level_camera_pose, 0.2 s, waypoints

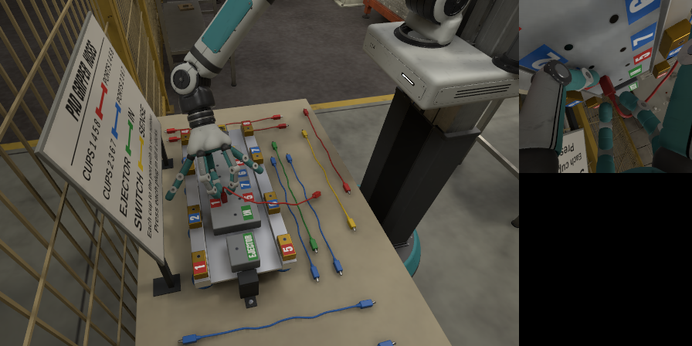R -83 548 465, 26 74 -62, 29 -67 -68, 35, tips 0 -25 145, 112 -37 130, 15 21 146, -15 21 146, -113 -37 129. Base. Camera 668, 1 73 69, 100 -1 0
R479637366526574438529433432035t500500500i500500500m500500500r500500500l500500500 B500500500

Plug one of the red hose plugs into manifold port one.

R479633367526574438529433432047t500483505
